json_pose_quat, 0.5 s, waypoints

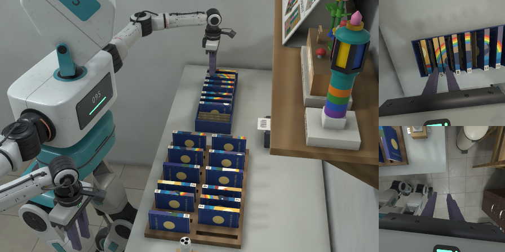R 270 -350 181, 0 0 -100, 0 -100 0, 32. L 291 708 118, 1 0 -100, 19 -98 0, 23. Base. Camera 841 -971 1191, -29 73 -62, 93 36 -1
{"right": {"position": [0.270, -0.350, 0.181], "rotation": [0.000, 1.000, -0.001, 0.000], "gripper": 0.032}, "left": {"position": [0.291, 0.708, 0.118], "rotation": [0.002, 0.995, 0.097, 0.003], "gripper": 0.023}, "base": [0.000, 0.000, 0.000]}

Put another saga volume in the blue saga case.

{"left": {"position": [0.316, 0.600, 0.146], "rotation": [0.001, 0.994, -0.110, 0.001], "gripper": 0.032}}
